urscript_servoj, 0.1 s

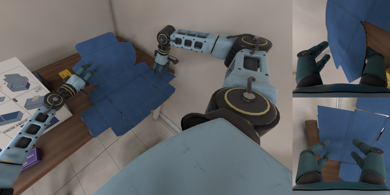R joints 78 78 -85 95 -96 81 93, 464 -447 818, 5 -3 -100, -24 97 -4, 51, tips 19 -33 131, 19 34 131, -19 34 131, -19 -33 131. L joints 53 20 -65 75 -80 14 101, 629 -92 890, 52 -84 -16, 38 40 -83, 60, tips 19 39 131, 19 -38 131, -19 -37 131, -19 37 131. Torso joints 603. Base. Head -39 55. Camera 109 -47 1292, 44 -35 -82, -63 -78 0
servoj([1.3573, 1.3652, -1.4790, 1.6547, -1.6691, 1.4150, 1.6204]) # right
rq_move(140) # right
set_thumb([0.019, -0.033, 0.131]) # right
set_index([0.019, 0.034, 0.131]) # right
set_middle([-0.019, 0.034, 0.131]) # right
set_ring([-0.019, -0.033, 0.131]) # right
servoj([0.9283, 0.3414, -1.1359, 1.3164, -1.3980, 0.2397, 1.7624]) # left
rq_move(118) # left
set_thumb([0.019, 0.039, 0.131]) # left
set_index([0.019, -0.038, 0.131]) # left
set_middle([-0.019, -0.037, 0.131]) # left
set_ring([-0.019, 0.037, 0.131]) # left
set_torso([0.603])
set_base([0.000, 0.000, 0.0000])
set_head([-0.6778, 0.9669])

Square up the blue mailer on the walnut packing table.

servoj([1.3160, 1.3343, -1.4890, 1.4993, -1.6200, 1.4045, 1.6650]) # right
set_index([0.019, 0.033, 0.131]) # right
servoj([0.9270, 0.3418, -1.1344, 1.3170, -1.3968, 0.2403, 1.7599]) # left
rq_move(117) # left
set_thumb([0.019, 0.039, 0.130]) # left
set_middle([-0.019, -0.038, 0.131]) # left
set_ring([-0.019, 0.036, 0.131]) # left
set_base([0.000, 0.000, 0.0001])
